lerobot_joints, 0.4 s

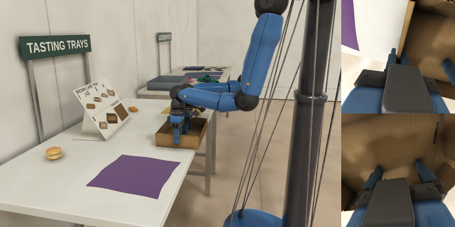R joints -23 8 83 0 -90 20, 451 -58 15, 1 0 -100, 5 -100 0, 94. L joints -15 5 91 -7 -98 17, 449 144 40, -1 13 -99, 4 -99 -13, 15. Torso joints 780. Base. Camera 114 1313 531, 29 -92 -28, -96 -29 -2
{"right_j1.pos": -22.9, "right_j2.pos": 7.8, "right_j3.pos": 82.9, "right_j4.pos": -0.1, "right_j5.pos": -90.5, "right_j6.pos": 20.3, "right_grip.pos": 100, "left_j1.pos": -15.3, "left_j2.pos": 4.8, "left_j3.pos": 90.8, "left_j4.pos": -7.4, "left_j5.pos": -98.3, "left_j6.pos": 17.0, "left_grip.pos": 16, "t1.pos": 780.5, "forward.pos": 0.0, "left.pos": 0.0, "turn_left.pos": 0.0}

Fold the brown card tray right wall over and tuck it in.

{"right_j1.pos": -23.0, "right_j2.pos": 8.1, "right_j3.pos": 80.5, "right_j4.pos": 0.0, "right_j5.pos": -88.5, "right_j6.pos": 20.4, "right_grip.pos": 100, "left_j1.pos": -17.5, "left_j2.pos": 6.2, "left_j3.pos": 88.3, "left_j4.pos": -11.4, "left_j5.pos": -99.0, "left_j6.pos": 18.7, "left_grip.pos": 10, "t1.pos": 779.6, "forward.pos": 0.0, "left.pos": 0.1, "turn_left.pos": 0.0}
